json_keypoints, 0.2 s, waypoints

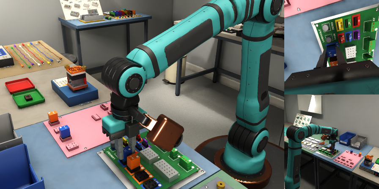R 682 191 44, 0 0 -100, -96 -26 0, 27. Camera 838 751 512, -30 -84 -45, -94 34 0
{"arm": {"points": [682.1, 191.6, 164.5, 704.7, 197.4, 44.5, 659.8, 185.2, 44.4]}}

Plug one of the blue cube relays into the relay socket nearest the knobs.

{"arm": {"points": [682.4, 191.7, 165.7, 692.1, 193.9, 45.7, 672.8, 188.7, 45.7]}}
